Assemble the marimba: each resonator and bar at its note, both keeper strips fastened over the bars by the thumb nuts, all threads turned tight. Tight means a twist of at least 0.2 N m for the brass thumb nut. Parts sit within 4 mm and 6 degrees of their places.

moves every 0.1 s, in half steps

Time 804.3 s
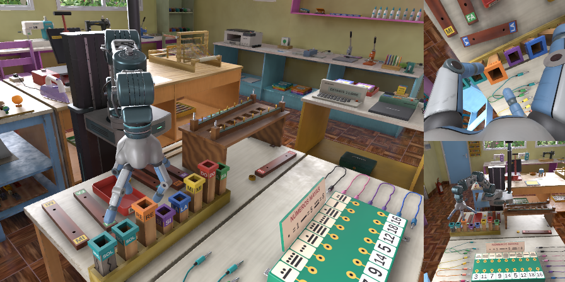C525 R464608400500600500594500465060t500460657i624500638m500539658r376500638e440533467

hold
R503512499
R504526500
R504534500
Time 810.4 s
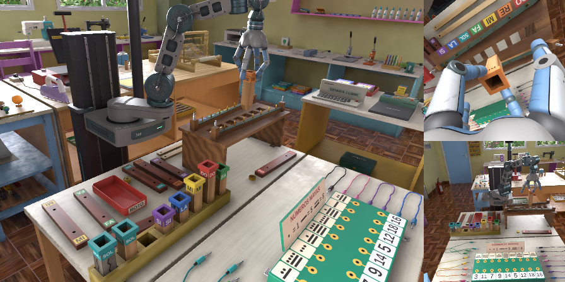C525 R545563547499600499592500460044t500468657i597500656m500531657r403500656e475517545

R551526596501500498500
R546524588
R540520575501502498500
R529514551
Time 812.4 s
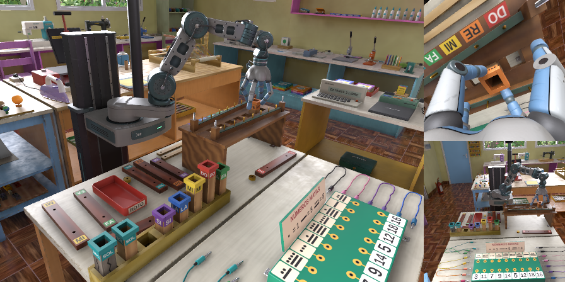C525 R556601569500600500592500461044t500468657i597500656m500531657r403500656e487522554

R500550500
R500532500
R498514499
hold
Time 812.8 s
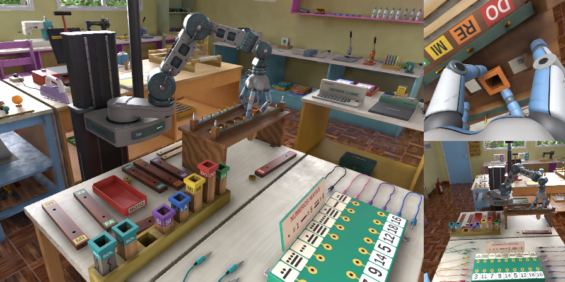C525 R556609569500600500592500461044t500468657i597500656m500531657r403500656e488523555

hold
hold
R500500500
Rt500505499m500492498
Rt500499500m500499500
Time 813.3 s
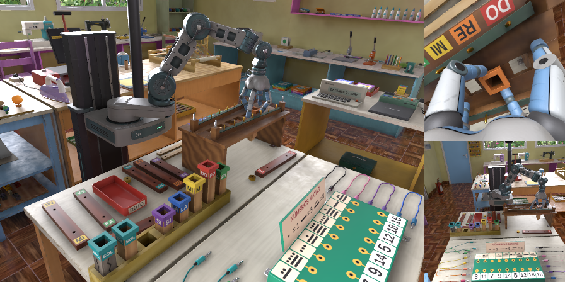C525 R556609569500600500592500461045t500467657i597500656m500532657r403500656e488523554

Rt500498500m500502500
Rt500496500m500504500
hold
hold
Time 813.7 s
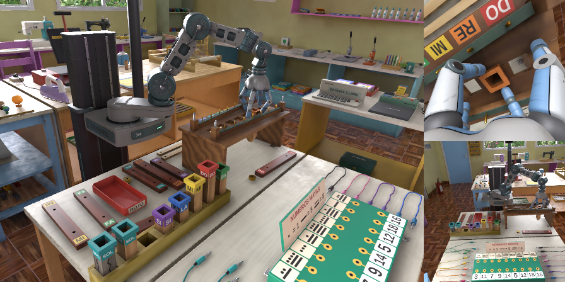C525 R556609569500600500592500461053t500464657i597500656m500535658r403500656e488523554

Ri513500493m500503500r487500493
Rt500499500i515500492r485500492
Ri515500491r481500489
Ri514500490m500501500r484500489
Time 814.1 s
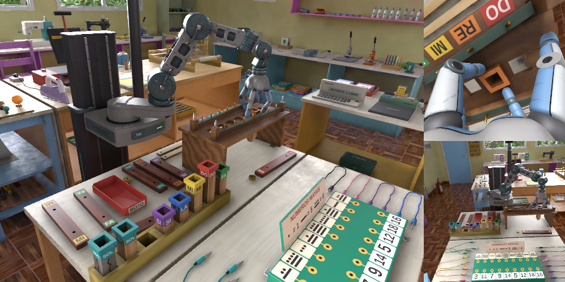C525 R556609569500600500592500461056t500463657i612500648m500538658r386500647e488523554

Ri513500490r488500491
Rr493500494
hold
R499494497t500498501i502500498m500502500r498500498
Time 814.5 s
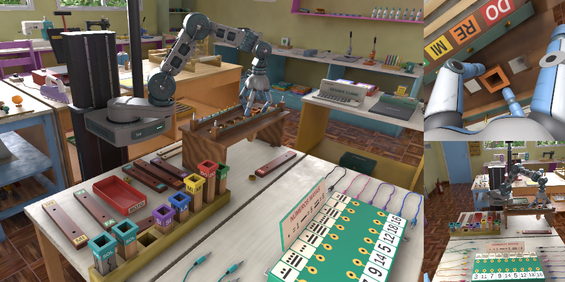C525 R556609569500600500592500461056t500462657i623500639m500538658r377500639e488523554

R492464486500502500500
R486434470500504500500t500498500
R476424445500508500500
R465434424500510500500
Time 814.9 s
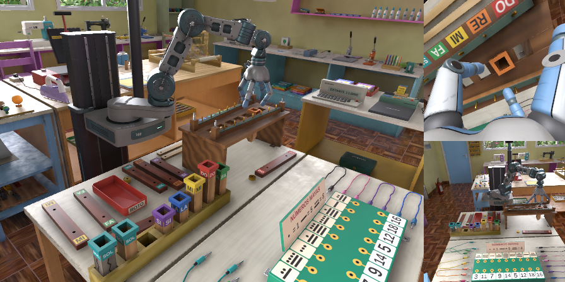C525 R552597560500600500590500457060t500460657i624500638m500540658r376500639e483520551

R457456407500512500500
R453474402500514500500
R452486399501514503500
R453488398501514503500
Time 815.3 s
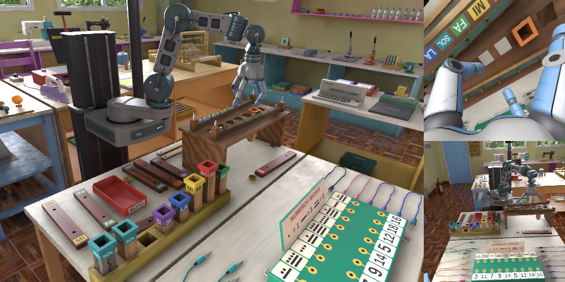C525 R542591540500600500586500448060t500460657i624500638m500540658r376500639e472516541

R453488398499514502500e460492470
R453488398499514502500
R452488399499514502500
R451488397500514500500
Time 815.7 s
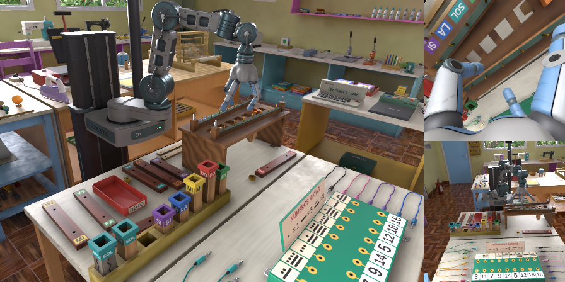C525 R533589518500600500580500440060t500460657i624500638m500540658r376500638e464514534

R451488397500514500500
R452488399499514502500
R455490399499516502500
R453490398500516500500
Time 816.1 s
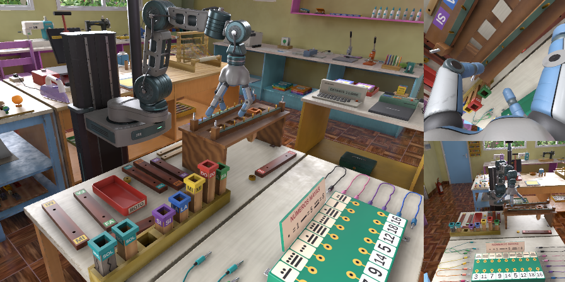C525 R523586497500600501573500432060t500460657i624500638m500540658r376500638e458514527

R452494399500514500500
R452502399499514502500
R455520401497514501500
R456536404498514499500
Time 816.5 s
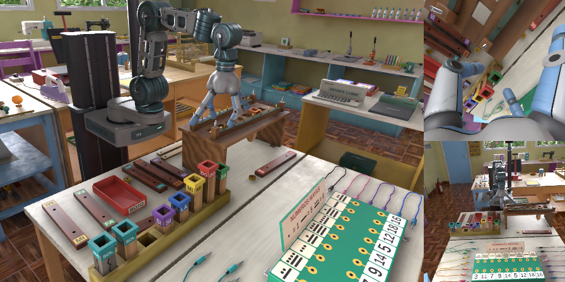C525 R513589475500600500566500425060t500460657i624500638m500540658r376500638e456514519

R457546407500514500500
R457548407500512500500
R457548407497512501500
R456546409497514501500
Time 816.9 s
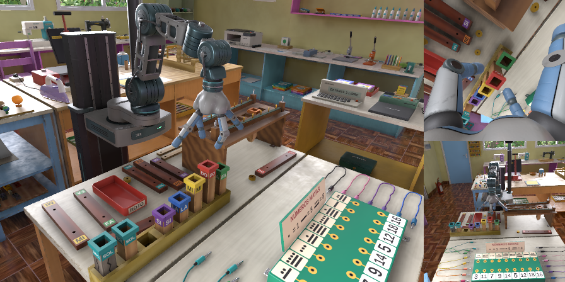C525 R504599456500600500559500419060t500460657i624500638m500540658r376500638e456516508

R457548410498514499500
R459552411498512499500
R463550423500510500500
R472540440500508500500
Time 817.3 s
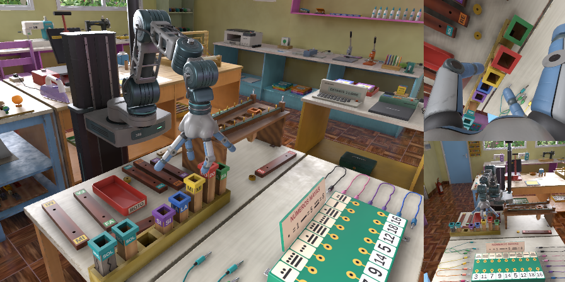C525 R496609438500600501551501414061t500460657i624500638m500540658r376500638e456520495

R485524467
R495508490
hold
hold
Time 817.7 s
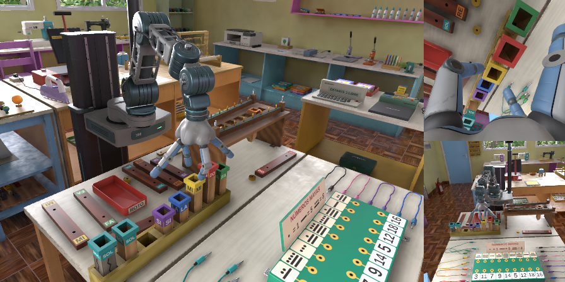C525 R495611436500600501551500414061t500460657i624500638m500540658r376500638e457522492

hold
R500512500
R500526500500502500500
R500532500
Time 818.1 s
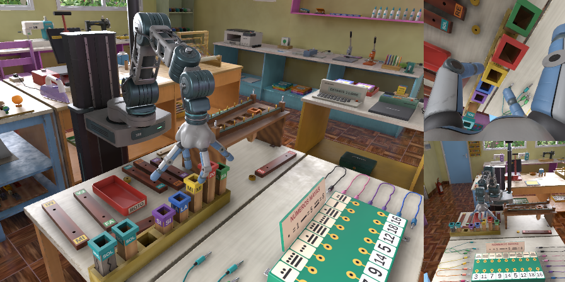C525 R495614436500600501550501413061t500460657i624500638m500540658r376500638e457522491

R500532500
R499528502
R500522500
R500512500
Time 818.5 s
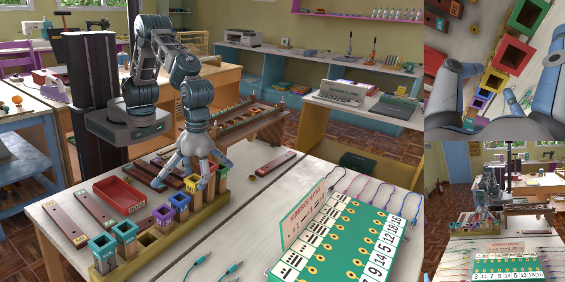C525 R495620436500600501550501413061t500460657i624500638m500540658r376500638e458523489

hold
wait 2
Rt500504500m500494500
hold
Rt500504500
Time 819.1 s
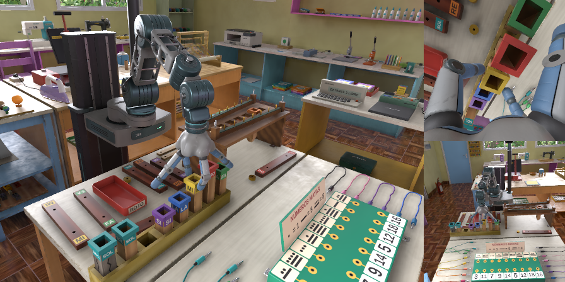C525 R495620436500600500550500413054t500463657i624500638m500536658r376500638e458523489

Rt500504500m500494500
Rt500504500m500495500
Rt500505500m500494500
Rt500502499m500495498
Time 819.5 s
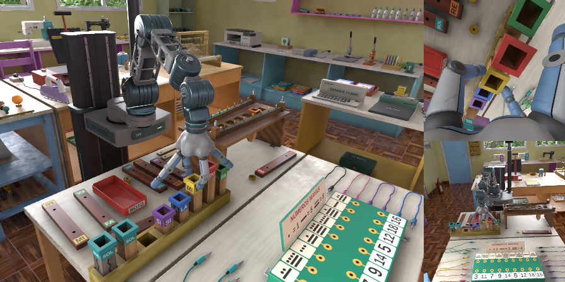C525 R495620436500600500550500413047t500466658i624500638m500532658r376500638e458523489

Rt500505498i495500504m500489496r502500502
Rt500509496i493500506m500484493r506500505
Rt500510496r507500506
Rt500511497i493500505m500484494r507500506
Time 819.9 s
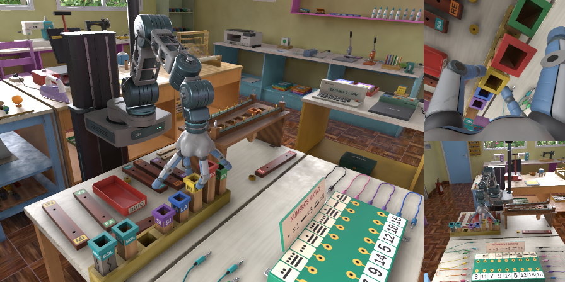C525 R495620436500600500550500413044t500467657i618500643m500530657r381500643e458523489

Rt500510497i493500505r507500505
Ri493500505r507500505
Ri493500505r507500505
Ri493500505r507500505
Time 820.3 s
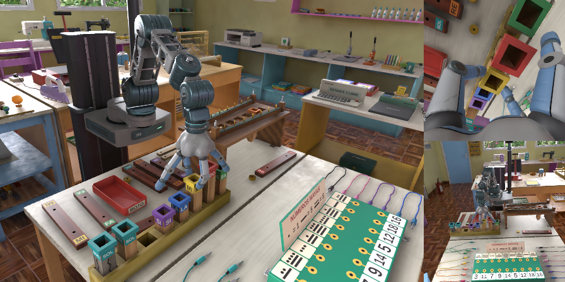C525 R495620436500600500550500413044t500467657i610500649m500531657r389500649e458523489

R500496500i493500504r507500504
R500470500i492500504r504500502
R500440500
R501414503i494500503r504500502
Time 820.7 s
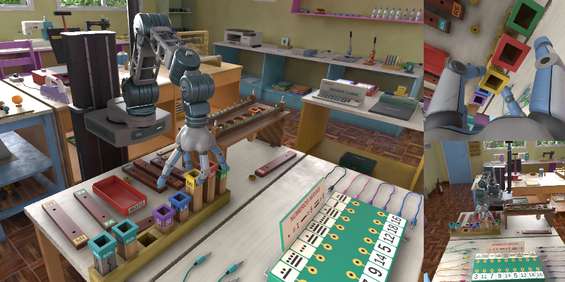C525 R495614436500600500550500413044t500467657i602500654m500531657r395500652e457522491

R501398503
R502390504r505500503
R503388507
R504388509
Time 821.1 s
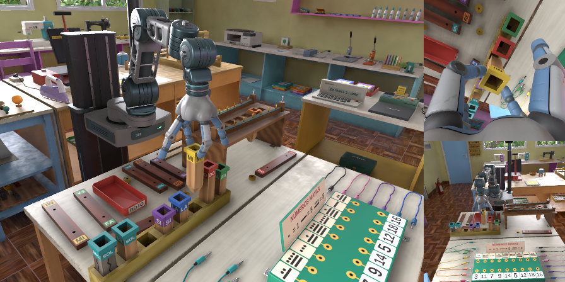C525 R495591437500600500550500413044t500467657i598500656m500531657r400500655e454519496

R507392516
R517410541500498500500
R530430568
R539446588
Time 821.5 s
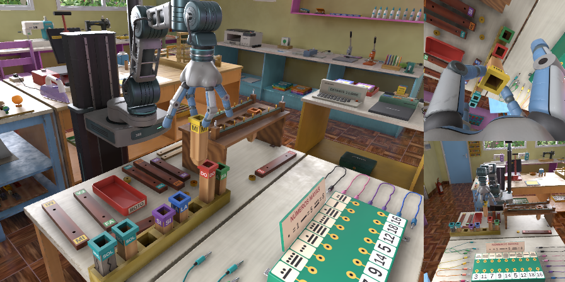C525 R498572445500600500550499414044t500467657i598500656m500531657r401500656e454517501

R542458595502498501500
R542464595
R543464598
R543462598500498500500
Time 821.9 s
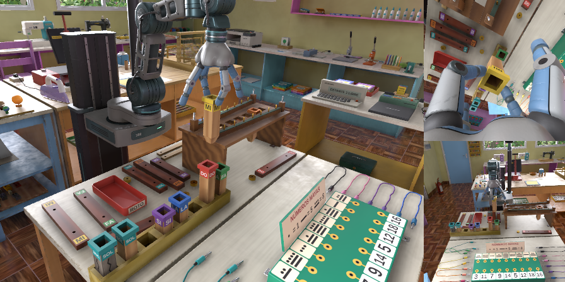C525 R507564465500600500551500414044t500467657i598500656m500531657r401500656e455515512

R541464596
R541464596
R543468598502498501500
R545482599
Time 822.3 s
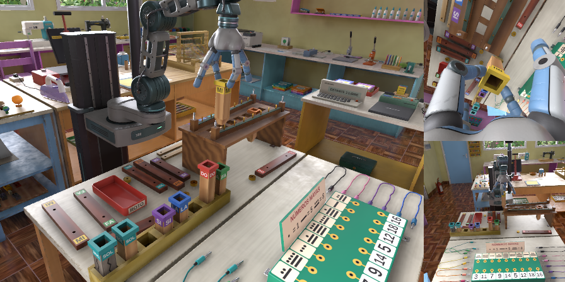C525 R516556485500600500552500415044t500467657i598500656m500531657r401500656e458514522

R543498600500498500500
R542508602
R542514602501498498500
R543518600
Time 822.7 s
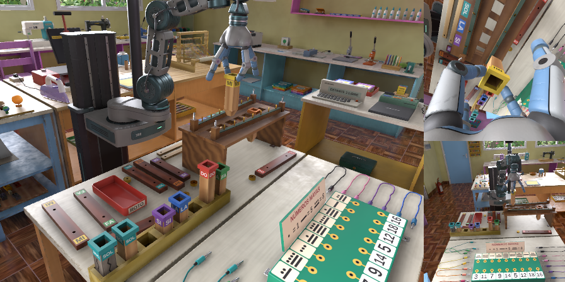C525 R525557507500600499553499415044t500467657i598500656m500531657r401500656e460514531

R543518600502498501500
R545518601
R543518600500498500500
R542524599501496498500
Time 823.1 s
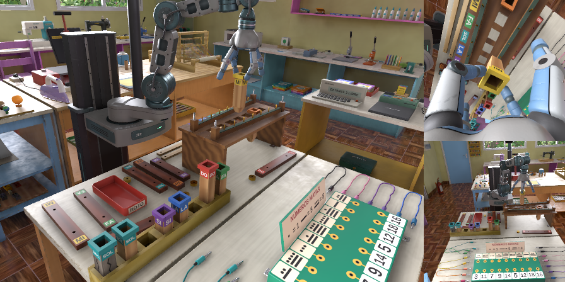C525 R534561528499600499554500416044t500467657i598500656m500531657r401500656e465514539

R543528598
R543534598
R540536594
R535532583500498500500
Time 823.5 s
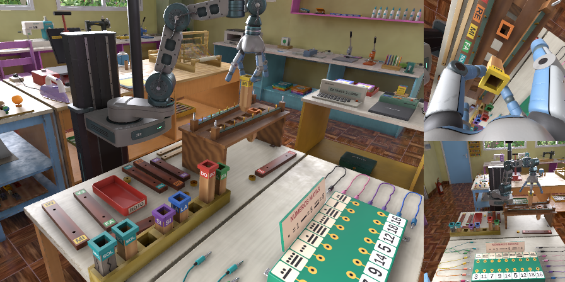C525 R543568549500600500555500416044t500467657i598500656m500531657r401500656e472516547

R529524567
R516514538
hold
hold
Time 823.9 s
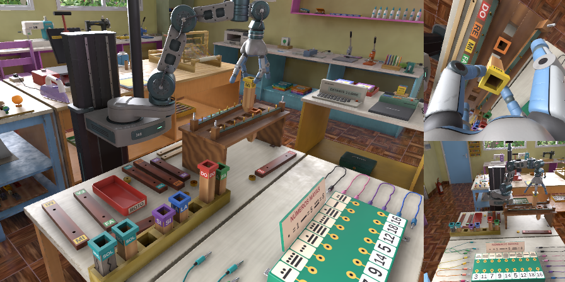C525 R547572558499600500556500417044t500467657i598500656m500531657r401500656e476517551

hold
R500500500
hold
hold
